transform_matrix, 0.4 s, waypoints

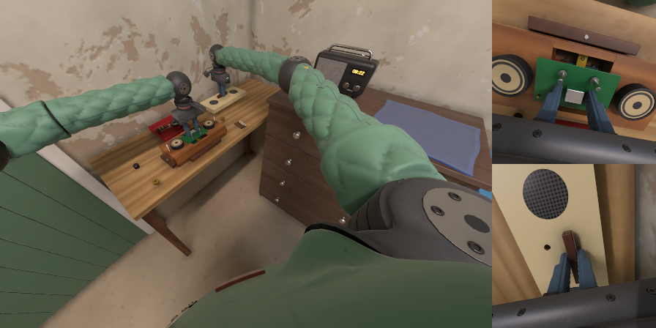R 1067 -382 62, 0 0 -100, 93 38 0, 12. L 779 -114 73, 0 0 -100, -38 93 0, 36. Base. Head -28 49. Camera 136 -41 544, 57 -31 -76, -48 -88 0
right matrix: -0.377 0.926 0.000 1.067 0.926 0.377 0.001 -0.382 0.001 0.000 -1.000 0.062; gripper: 0.012
left matrix: -0.926 -0.378 -0.001 0.779 -0.378 0.926 0.001 -0.114 0.001 0.002 -1.000 0.073; gripper: 0.036
base: 0.000 0.000 0.000
head: -0.497 0.848

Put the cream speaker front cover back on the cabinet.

right matrix: -0.377 0.926 0.000 1.021 0.926 0.377 -0.001 -0.300 0.000 0.000 -1.000 0.102; gripper: 0.000
left matrix: -0.929 -0.369 -0.001 0.775 -0.369 0.929 -0.002 -0.101 0.002 -0.002 -1.000 0.113
